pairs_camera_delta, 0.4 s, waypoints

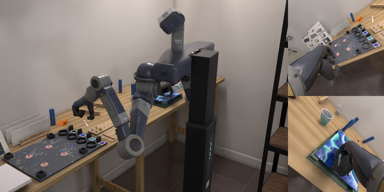R 161 8 2403, 0 93 36, -90 -16 40, 2, tips 17 34 106, 18 57 108, 7 45 62, -10 43 56, -22 42 51. L -276 109 1534, 0 93 37, 88 17 -45, 15, tips 17 -26 107, 17 -68 108, 6 -44 74, -10 -40 66, -21 -39 60. Base. Camera 934, 0 -93 -36

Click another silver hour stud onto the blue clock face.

R: position x=+0 y=+1 z=-2 grip=-2 thumb thumb_x=+0 thumb_y=+5 thumb_z=-2 index index_x=+1 index_y=-7 index_z=-4 middle middle_x=+0 middle_y=+0 middle_z=+0 ring ring_x=+0 ring_y=+0 ring_z=+0 little little_x=+1 little_y=+0 little_z=+1 | L: position x=-1 y=+0 z=+0 rotation rx=+0.1 ry=-0.1 rz=+0.2 grip=+1 thumb thumb_x=+0 thumb_y=+0 thumb_z=+0 middle middle_x=+0 middle_y=+0 middle_z=-1 ring ring_x=+0 ring_y=+0 ring_z=+0 little little_x=+0 little_y=+0 little_z=+0 | base forward=+0 left=+0 turn_left=+0.0
